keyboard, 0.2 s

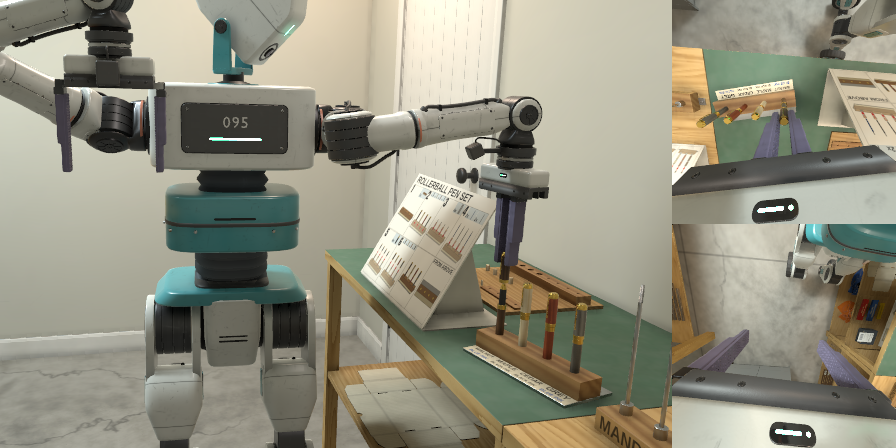R -347 135 1039, 0 100 0, 98 0 20, 128. L 321 299 1164, 0 100 0, -47 0 88, 16. Base. Camera 486, 1 21 98, 100 -3 0

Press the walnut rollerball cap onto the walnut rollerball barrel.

L> f18 x16
